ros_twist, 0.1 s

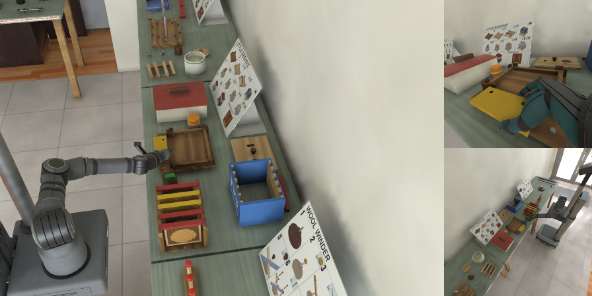R 387 532 52, -11 78 -62, 99 14 0, 37, tips 13 5 105, 13 71 105, 5 38 53. Base. Camera 412 -840 1350, 12 72 -69, 98 -17 0

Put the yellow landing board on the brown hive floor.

twist: {linear: {x: 0.001, y: 0.001, z: -0.023}, angular: {x: -0.03, y: -0.01, z: 0.00}}
gripper: {position: 0.022}
thumb: {thumb_x: 0.000, thumb_y: 0.000, thumb_z: 0.000}
index: {index_x: 0.000, index_y: 0.000, index_z: 0.000}
middle: {middle_x: 0.000, middle_y: 0.000, middle_z: 0.000}
cmd_vel: {linear: {x: 0.000, y: 0.000}, angular: {z: 0.00}}
